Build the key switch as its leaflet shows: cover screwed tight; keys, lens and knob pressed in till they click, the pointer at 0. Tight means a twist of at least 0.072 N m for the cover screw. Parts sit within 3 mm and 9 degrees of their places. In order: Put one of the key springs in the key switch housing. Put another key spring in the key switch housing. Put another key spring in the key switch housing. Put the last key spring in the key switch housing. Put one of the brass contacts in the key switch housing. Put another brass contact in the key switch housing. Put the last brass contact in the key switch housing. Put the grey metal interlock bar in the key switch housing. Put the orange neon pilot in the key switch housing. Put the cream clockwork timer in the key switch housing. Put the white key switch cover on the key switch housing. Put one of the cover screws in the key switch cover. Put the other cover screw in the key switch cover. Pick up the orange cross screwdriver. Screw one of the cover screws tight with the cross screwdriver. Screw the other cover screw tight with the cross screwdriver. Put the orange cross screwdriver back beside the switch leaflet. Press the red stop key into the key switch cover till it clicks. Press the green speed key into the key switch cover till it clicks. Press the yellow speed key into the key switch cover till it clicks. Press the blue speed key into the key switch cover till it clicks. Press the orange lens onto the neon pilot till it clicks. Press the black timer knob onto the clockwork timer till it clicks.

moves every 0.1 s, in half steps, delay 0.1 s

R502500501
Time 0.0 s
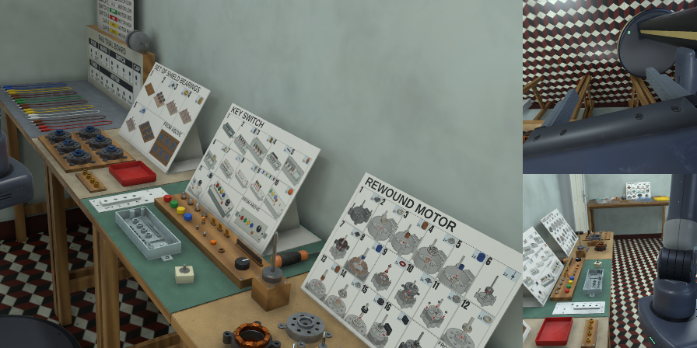C522 R345623514500600500425500566110e329532591

B498497500
B495488500
B489476500
B484465500
B480456500
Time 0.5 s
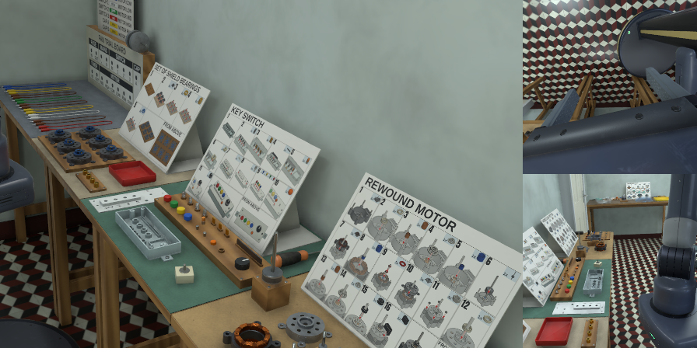C522 R348623507500600499425500566110e331532585

R501500498 B477450499
B475445499
B474444500
B475445500
B476448500
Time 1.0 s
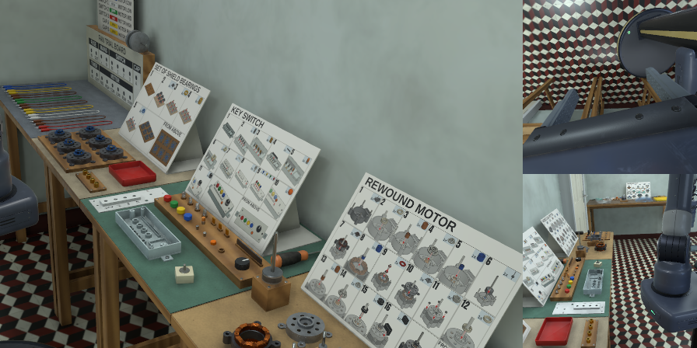C522 R361623478500600500425500566110e343532558

B479454500
B483463500
B488473499
B492484500
hold
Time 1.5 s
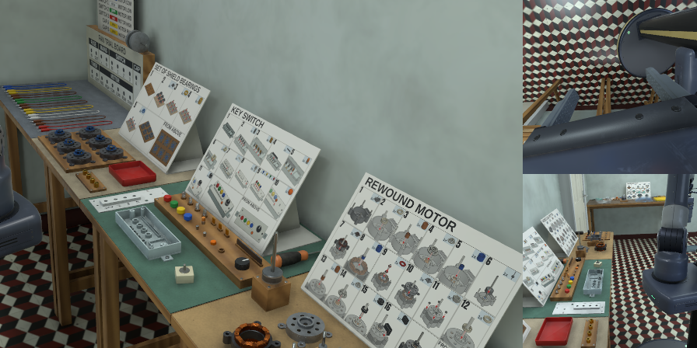C522 R370623457500600500425500567110e354532535

hold
hold
hold
R510500510500498500500
R523500523500496500500
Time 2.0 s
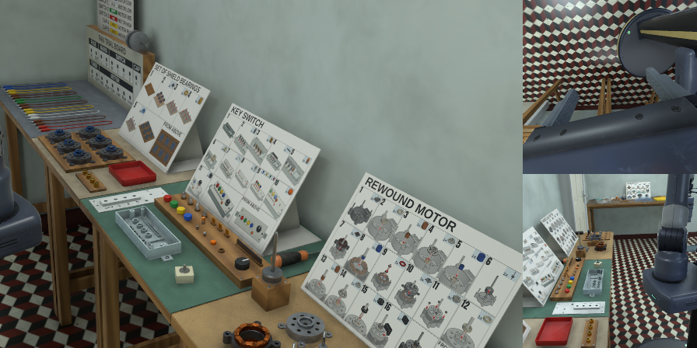C522 R370623457500600500425500566110e354532533

R541502542500494500500
R559506559500490500500
R569506572500488500500
R576506579500488500500
R578506580501488498500
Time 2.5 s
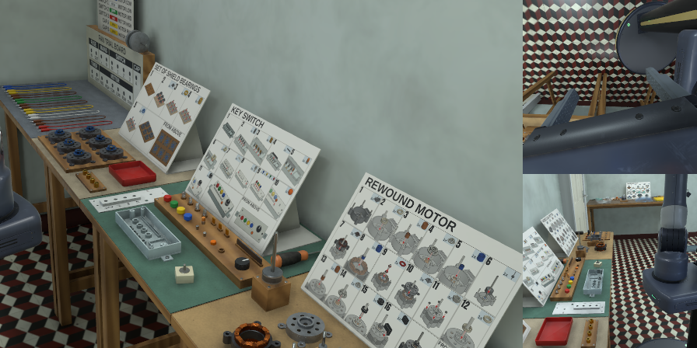C522 R384624471499600499420500560110e355530541

R578506580501486498500
R580508581501486498500
R577508582501486498500
R573510584501484498500
R569512586501482498500
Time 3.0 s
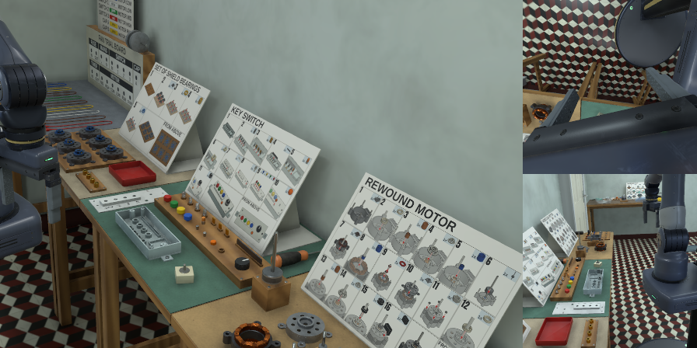C522 R406626493500600499413500549110e356529549

R565512591503482500500
R563512591501480498460
R557516595501478498460
R552518599502478501460
R548518598500476500460
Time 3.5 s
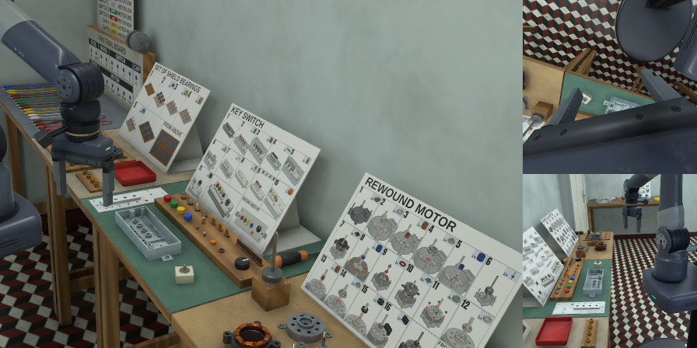C522 R423630518500600499405500531092e358529551

R542520599501474498460
R536522604503472500460
R532524606503472500460
R528524606501472498464
R525526606501472498500
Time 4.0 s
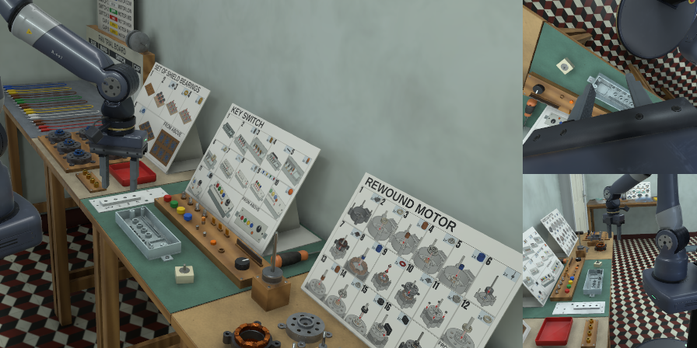C522 R434636545500600499400500507047e364530554

R525526606503472500500
R527526607503472500500
R528524606502474501500
R529524604502476501500
R531526605501476498500
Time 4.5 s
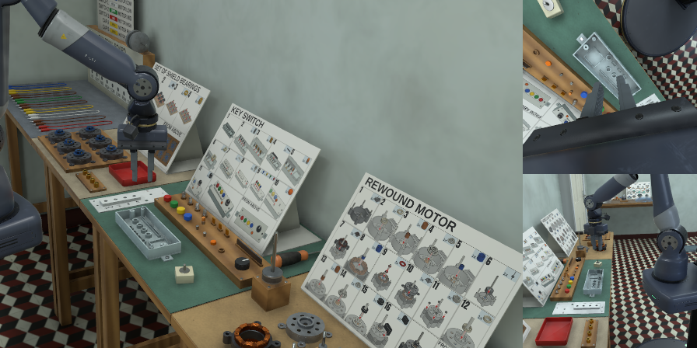C522 R441643574499600499402499482024e374532561

R531526605501476498500
R532524604503478500500
R533526605503478500500
R534524603502480501500
R534524603500480500500
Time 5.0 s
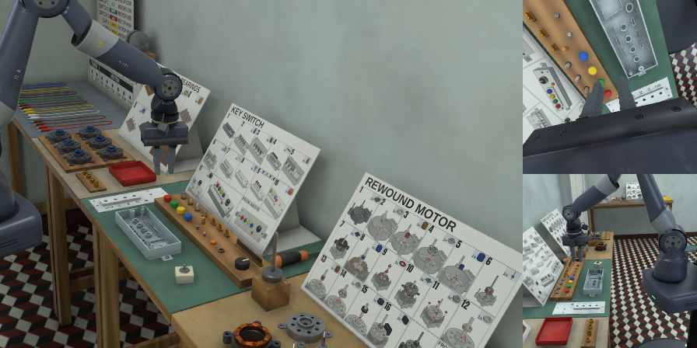C522 R449650603500600500408500461024e387539573

R536526604501480498500
R534528598503482500500
R529538580503486500500
R521546557501490498500
R511542530501494498500
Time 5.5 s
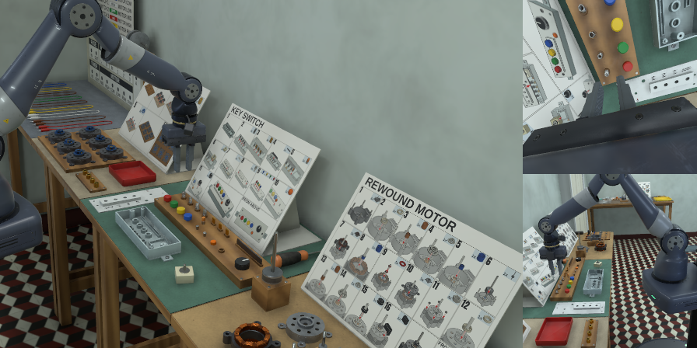C522 R458659628500600500415500447024e399551589

R503532512
R502516501
R500504497
hold
hold
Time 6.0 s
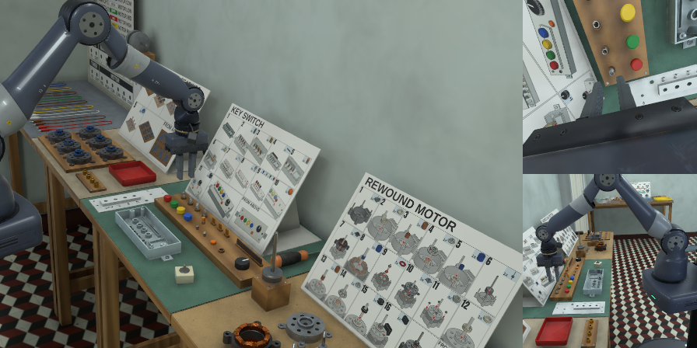C522 R459665631500600500416500445024e403556593

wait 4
R498498496
hold
R498498499
hold
R498504499
R496516499
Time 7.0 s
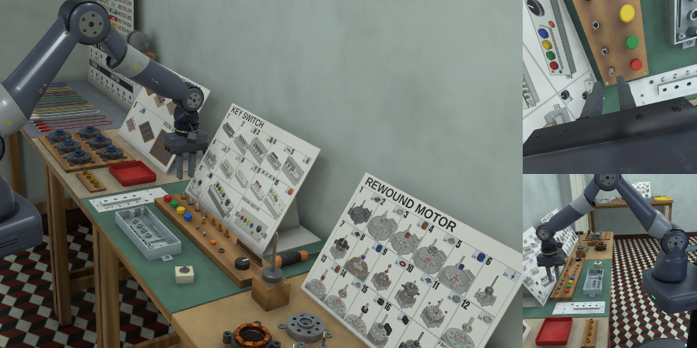C522 R459665631500600500416500445024e402555593

R496528499
R496536499
R496536499500498500500
R496532499
R500526500
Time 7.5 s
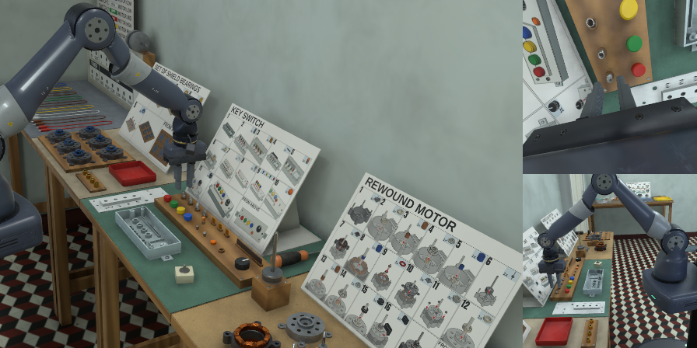C522 R458673631500600500417500445024e405559595

R500524497
R500516497
hold
R498500499
R498498499500500500483
hold
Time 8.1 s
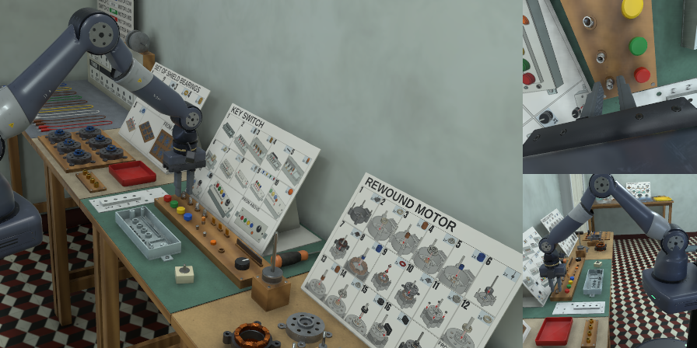C522 R458678631500600500417500445024e407561596

hold
hold
hold
hold
R500498500500500500497
R500488500
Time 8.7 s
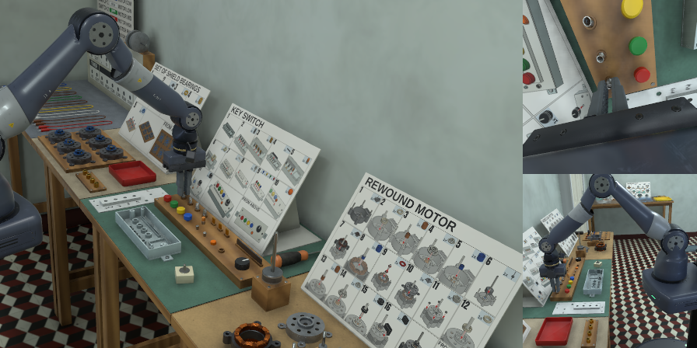C522 R458678631500600500417500445009e407561596

R500476497
R495462494
R488454486
R473466469
R460482449
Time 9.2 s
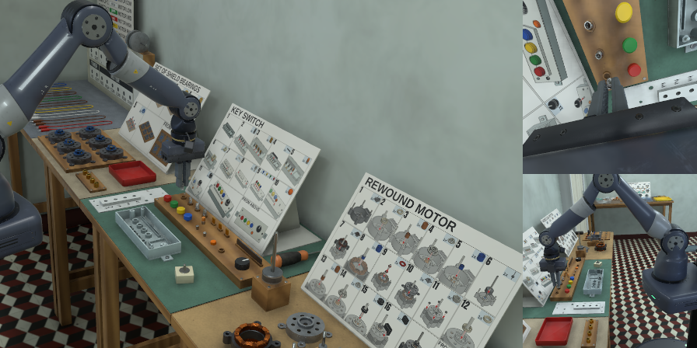C522 R456669629500600500417500445009e404557594

R446492434
R439496424
R435498419
R435498422
R439500427
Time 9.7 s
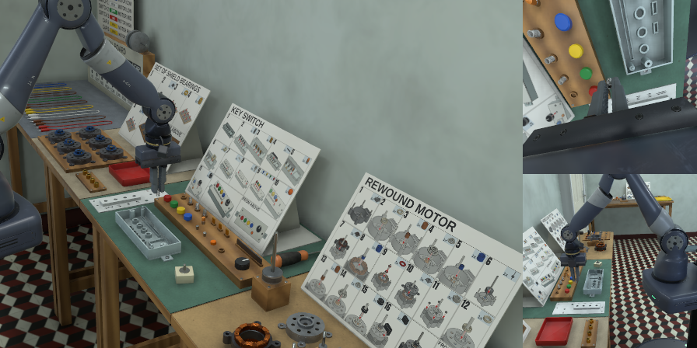C522 R441668610500600500417500445009e395546584

R449506437
R464522454
R479536475
R491536489
R498526496
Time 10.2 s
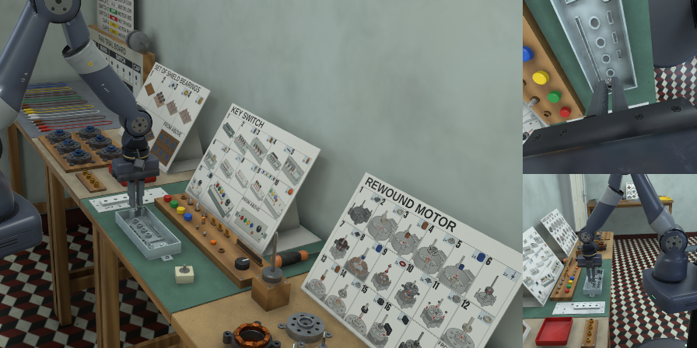C522 R431674598500600500417500445009e391542578

R498514499
hold
hold
hold
R500504500
R500508500
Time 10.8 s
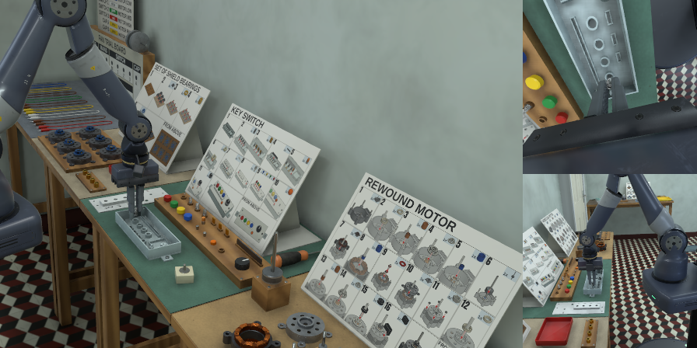C522 R431676598500600500417500445009e394544579

R500510497
R500510497
R500510500
R500510500
R500510500
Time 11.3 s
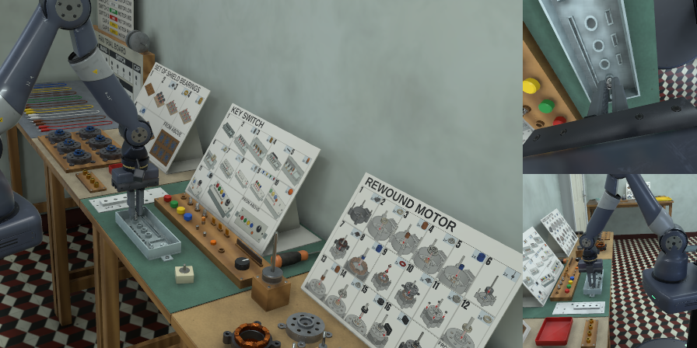C522 R431679598500600500417500445009e396545580

R498510499
R498508499
R498508499
R500506500
hold
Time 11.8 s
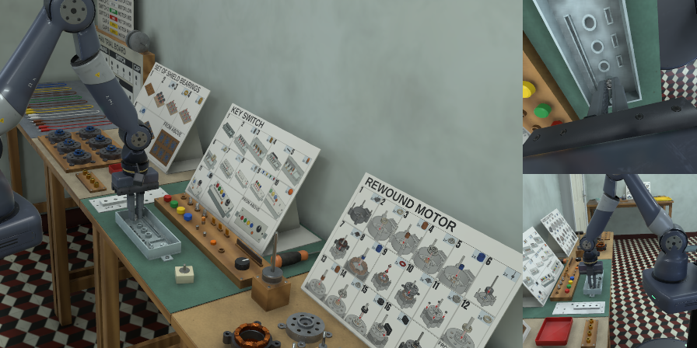C522 R431682598500600500417500445009e398547581

hold
R500500497498502499509
hold
R498500499500500500500
hold
hold
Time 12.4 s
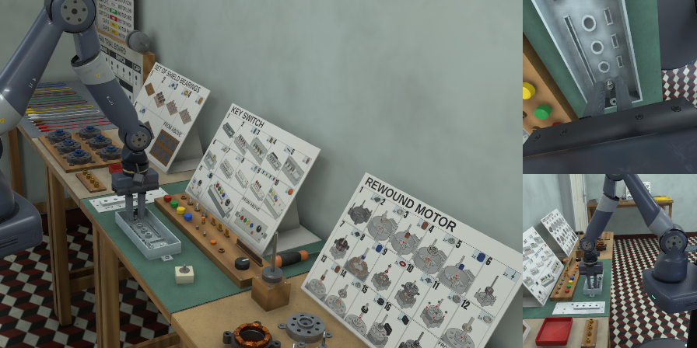C522 R431682598500600499416500445018e398547582

R500492500
R500480500
R502462501
R507446505501500498506
R523448516
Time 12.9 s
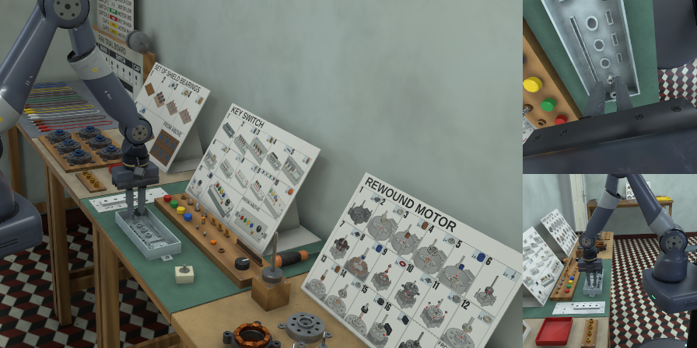C522 R431677598500600499416500445018e395545580

R544464531
R563482545
R575494556
R582498561
R583500562
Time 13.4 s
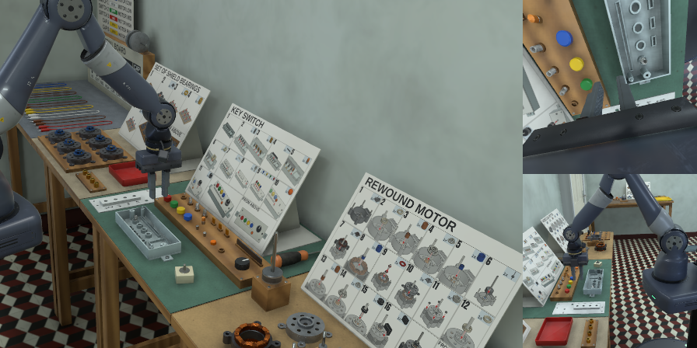C522 R446670609501600499416500445024e396546582

R578502556
R565506546
R544510531
R522516518
R507514505
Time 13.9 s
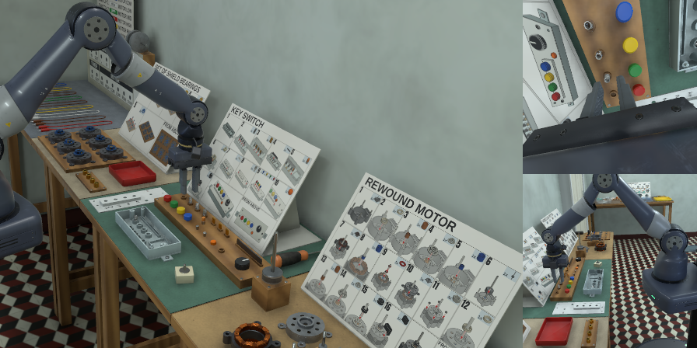C522 R464672622500600499416500445024e407557589

R502506501
hold
hold
R497500498
R497508498
R500516497
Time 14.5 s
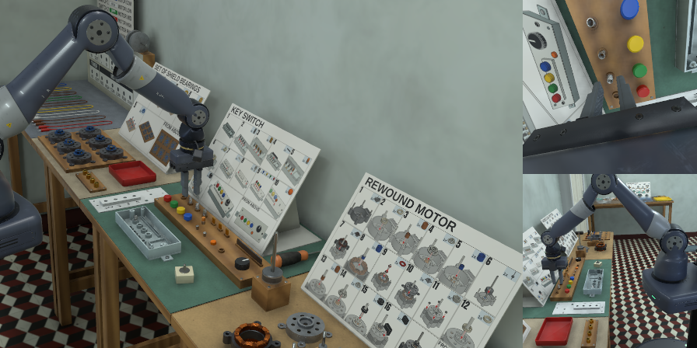C522 R464673622501600500416501445024e408559590

R500520497
R500518500
R498510499
hold
hold
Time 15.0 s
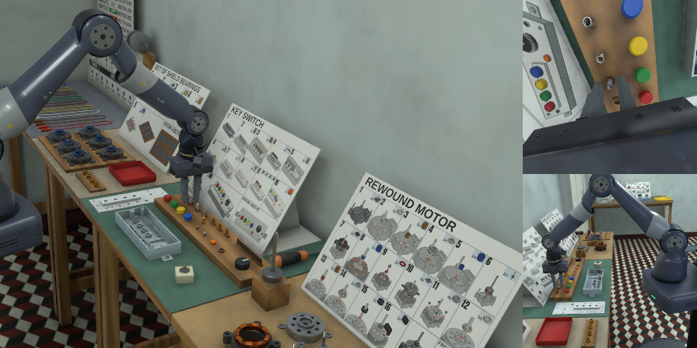C522 R464678622501600500416501445024e410561591

R498498499500500500483
hold
hold
hold
hold
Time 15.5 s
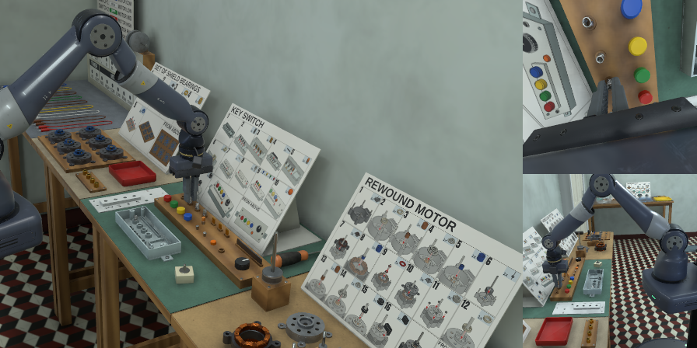C522 R464678622501600500416500445010e410561591

hold
R500498500500500500497
R500488500
R498476499
R493460493
R486454485
R470466469
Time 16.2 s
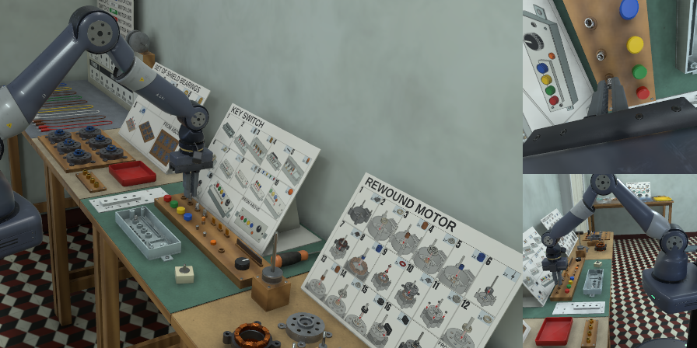C522 R464673622501600500416500445009e408559590

R453484452
R439494434
R430498426
R427498426
R427498426
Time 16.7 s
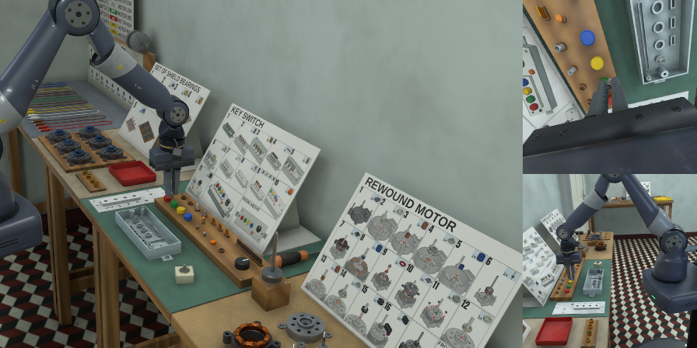C522 R450669608501600500416501445009e399548582

R436504435
R448510446
R466528466
R484542484
R495540494499500502500
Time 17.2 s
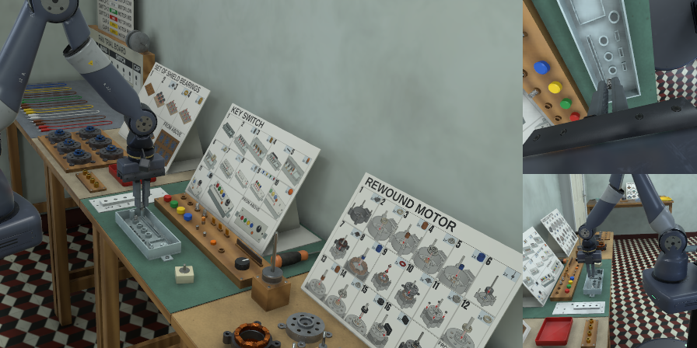C522 R435672593501600500416501445009e392542575

R497528498
R498514499
hold
hold
hold
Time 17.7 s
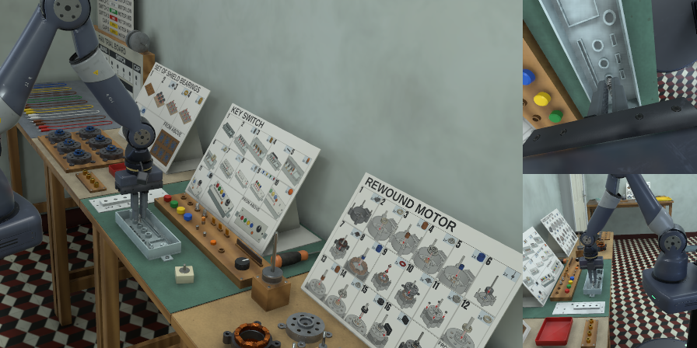C522 R434678592500600499416500445009e397545577

R500502500
R503504500
R503506500
R501508498
R498510499
R498510499
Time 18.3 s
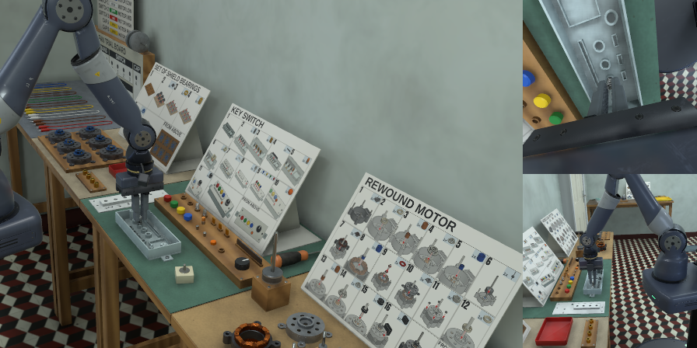C522 R435680592500600499416500445009e399546577

R498510499
R500508500
R500506500
hold
hold
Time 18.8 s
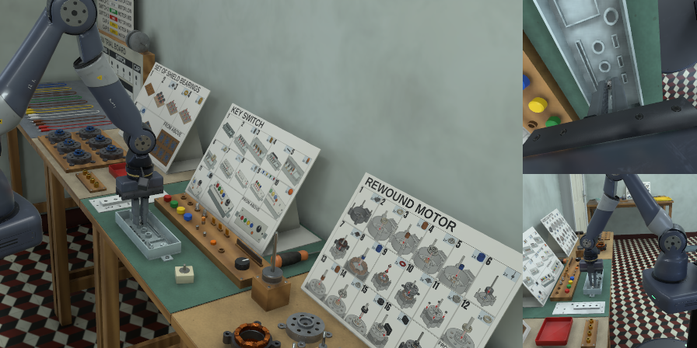C522 R435682592500600499416500445009e400547578

R498500499500500500509
hold
hold
hold
R500498497
R500488497
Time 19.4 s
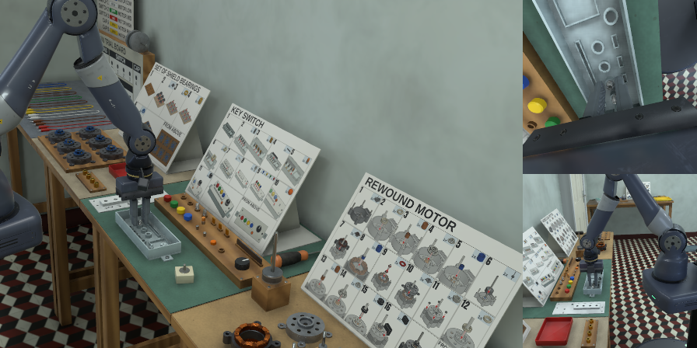C522 R435682592500600499416500445018e400548578

R500474500
R505454503
R511442508500500500506
R532452520
R554472534
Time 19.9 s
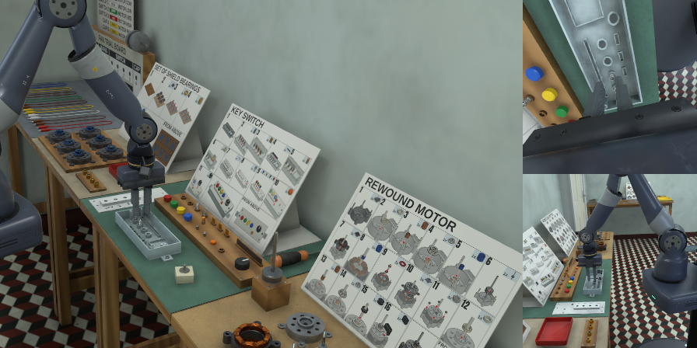C522 R436674592501600499416500445023e394543576

R573488545
R583496549
R588500553
R587500554
R574504548
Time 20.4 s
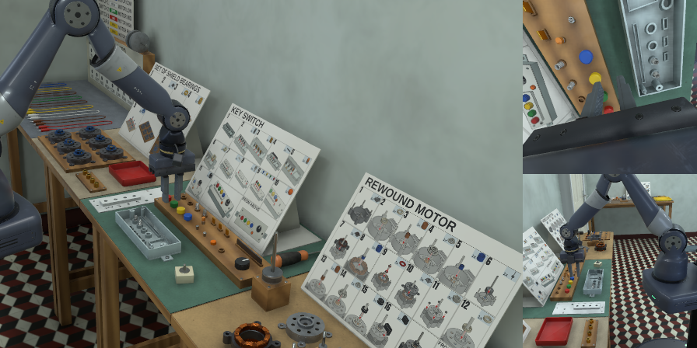C522 R456670604500600499416500445024e402550581

R559508537
R538514522
R517518510
hold
R500502500
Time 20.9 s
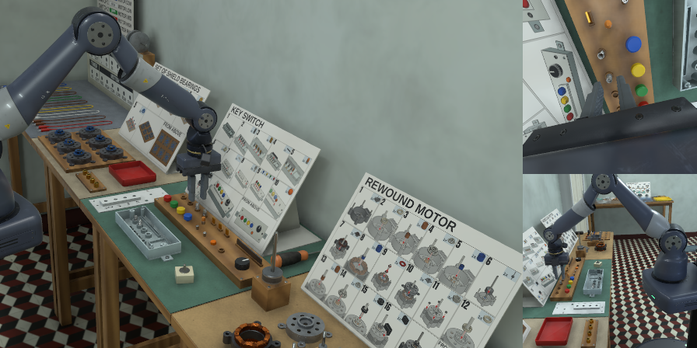C522 R470673613500600499416499445024e411560586

hold
hold
R500508497
R498516499
R498520499
R497518498
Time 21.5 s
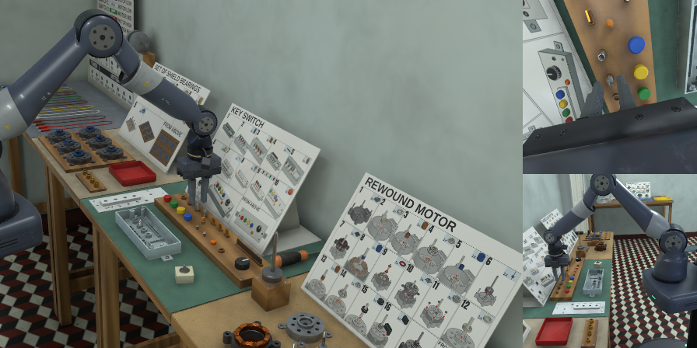C522 R470675613500600499416500445024e412561586

hold
R498502499
hold
R500500500501500498483
hold
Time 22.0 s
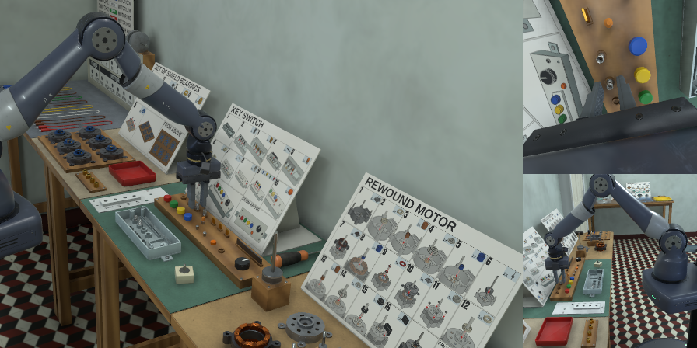C522 R470678613501600499416500445024e413562587

hold
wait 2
R498498499500500500497
R498492499
R498482499
R495468497
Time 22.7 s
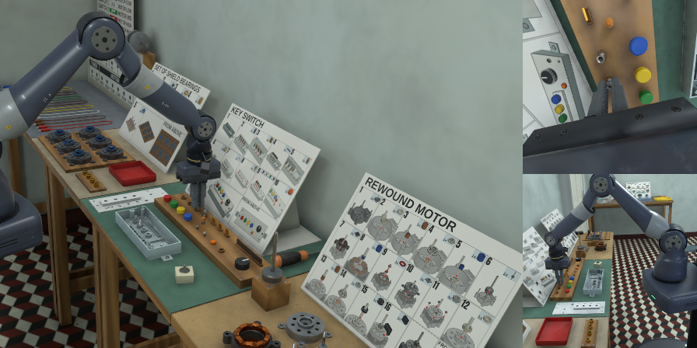C522 R470677613501600500416501445009e413562587

R491456491
R478458479
R458474463
R441488448
R430496440
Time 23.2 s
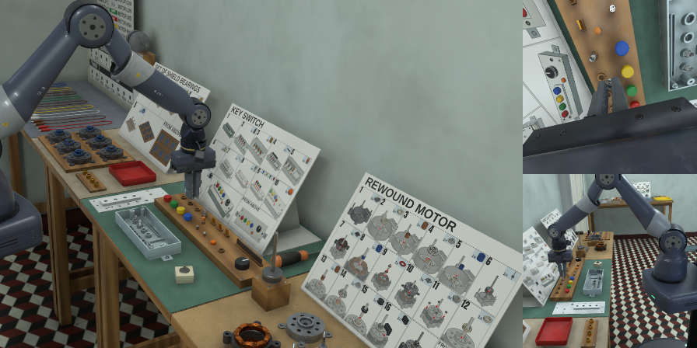C522 R465669609501600500416501445009e406554583

R423500433
R421500431
R428502436
R438506446
R455518460
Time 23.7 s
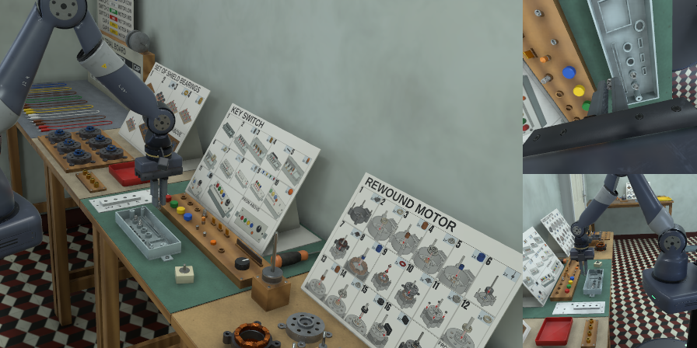C522 R445669592501600500416501445009e396543574

R473536476
R490544490
R497536498
R498520499
R498508499
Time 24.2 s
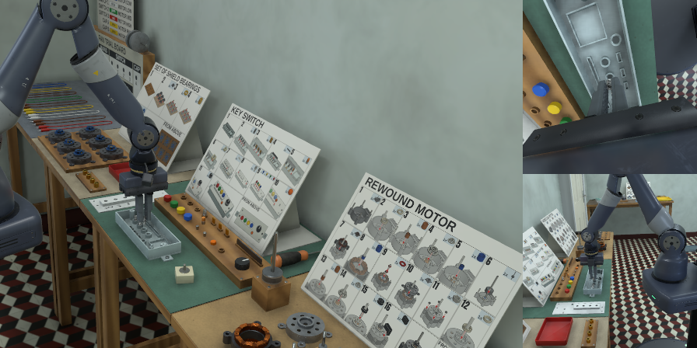C522 R438677586501600500416501445009e398545573

hold
hold
R500500500
R501502498
R501506498
R501508498
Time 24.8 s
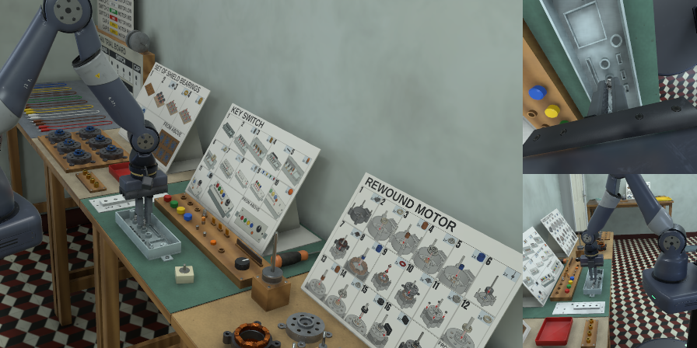C522 R438679586501600500416501445009e399546573

R500508500
R498508499
R498508499
R500510497
R501510498
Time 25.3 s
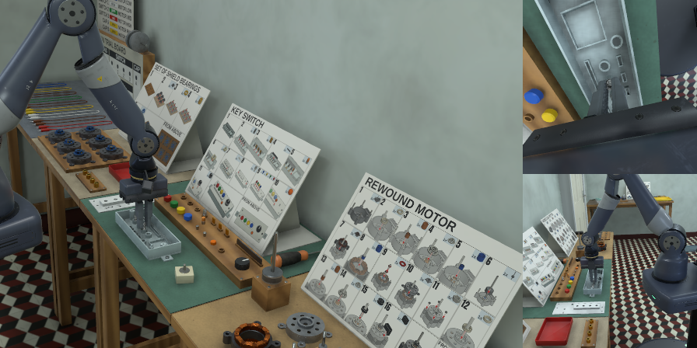C522 R438681586501600500416501445009e401547574

hold
hold
hold
R500500500500500500509
hold
